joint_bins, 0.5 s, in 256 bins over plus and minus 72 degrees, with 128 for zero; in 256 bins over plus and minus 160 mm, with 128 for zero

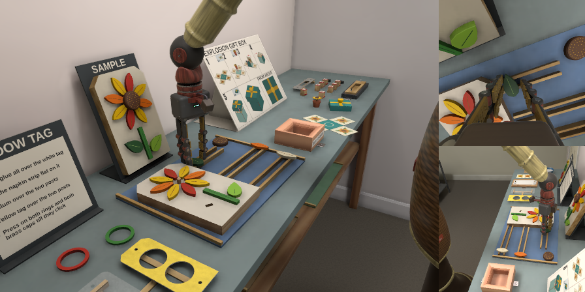R joints -21 53 21 67 0 39 31, 687 258 40, 0 -1 -100, -17 -99 1, 39. Torso joints 327. Camera 68 814 465, 62 -66 -43, -74 -68 -3

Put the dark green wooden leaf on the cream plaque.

128 130 123 131 128 127 128 47 128
